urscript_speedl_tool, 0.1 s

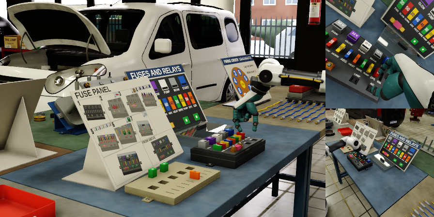R 304 369 1552, 16 98 -10, -82 19 54, 24, tips 15 20 125, 15 74 125, 6 43 74, -10 41 65, -21 40 59. Base. Camera 457, 0 19 98, 100 -1 0

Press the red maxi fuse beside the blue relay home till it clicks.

speedl(in_tool([0.001, -0.002, 0.041, 0.00, 0.00, 0.00]), a=5)
rq_move(192)
set_thumb([0.000, 0.000, 0.000])
set_index([0.000, 0.000, 0.000])
set_middle([0.000, 0.000, 0.000])
set_ring([0.000, 0.000, 0.000])
set_little([0.000, 0.000, 0.000])
set_base([0.000, 0.000, 0.00])
